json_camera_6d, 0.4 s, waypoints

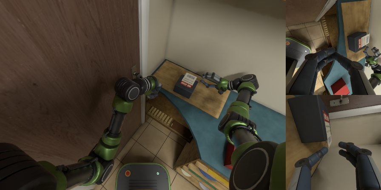R 396 -105 864, -87 -36 33, -6 -59 -80, 27, tips 0 -23 146, 12 21 146, -12 21 146. L 65 -13 690, 31 24 92, 75 -66 -8, 0, tips 0 4 144, 12 -4 146, -12 -5 146. Base. Head 0 57. Camera 778, 0 -54 -84
{"right": {"position": [0.396, -0.105, 0.864], "rotation": [-0.484, 0.722, -0.495, -0.063, -0.592, -0.803], "gripper": 0.027, "thumb": [0.000, -0.023, 0.146], "index": [0.012, 0.021, 0.146], "middle": [-0.012, 0.021, 0.146]}, "left": {"position": [0.065, -0.013, 0.690], "rotation": [-0.584, -0.715, 0.385, 0.752, -0.655, -0.077], "gripper": 0.000, "thumb": [0.000, 0.004, 0.144], "index": [0.012, -0.004, 0.146], "middle": [-0.012, -0.005, 0.146]}, "base": [0.000, 0.000, 0.000], "head": [-0.001, 1.000]}

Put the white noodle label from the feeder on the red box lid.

{"right": {"position": [0.353, -0.119, 0.897], "rotation": [-0.492, 0.734, -0.468, -0.062, -0.565, -0.822], "gripper": 0.027, "thumb": [0.000, -0.022, 0.146], "index": [0.012, 0.021, 0.146], "middle": [-0.012, 0.021, 0.147]}, "left": {"position": [0.065, -0.013, 0.690], "rotation": [-0.584, -0.715, 0.385, 0.752, -0.655, -0.077], "gripper": 0.000, "thumb": [0.000, 0.004, 0.144], "index": [0.012, -0.002, 0.146], "middle": [-0.012, -0.004, 0.146]}, "base": [0.000, 0.000, 0.000], "head": [-0.001, 1.000]}
